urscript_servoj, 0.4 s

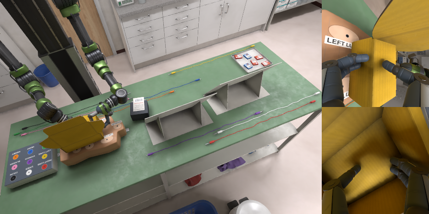R joints -18 10 89 22 -65 133, 561 -41 105, 10 -8 -99, -52 -85 2, 67, tips 0 -43 145, 12 41 147, -12 41 146. L joints 11 9 71 98 -85 60, 594 98 161, 46 -73 -51, -7 -60 79, 36, tips 0 23 129, 12 -21 131, -12 -39 135. Torso joints 787. Base. Camera 1289 302 1078, -57 17 -81, 41 91 -9
servoj([-0.3138, 0.1690, 1.5450, 0.3772, -1.1315, 2.3285]) # right
rq_move(120) # right
set_thumb([0.000, -0.043, 0.145]) # right
set_index([0.012, 0.041, 0.147]) # right
set_middle([-0.012, 0.041, 0.146]) # right
servoj([0.1932, 0.1577, 1.2406, 1.7075, -1.4758, 1.0505]) # left
rq_move(183) # left
set_thumb([0.000, 0.023, 0.129]) # left
set_index([0.012, -0.021, 0.131]) # left
set_middle([-0.012, -0.039, 0.135]) # left
set_torso([0.787])
set_base([0.000, 0.000, 0.0000])

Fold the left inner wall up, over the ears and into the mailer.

servoj([-0.3137, 0.1625, 1.5150, 0.3868, -1.0968, 2.3118]) # right
rq_move(152) # right
set_thumb([0.000, -0.042, 0.146]) # right
set_middle([-0.012, 0.027, 0.146]) # right
servoj([0.1634, 0.1158, 1.2764, 1.6327, -1.4518, 0.7431]) # left
rq_move(193) # left
set_thumb([0.000, 0.021, 0.127]) # left
set_index([0.012, -0.021, 0.130]) # left
set_middle([-0.012, -0.032, 0.134]) # left
set_torso([0.786])
set_base([0.000, 0.000, -0.0001])
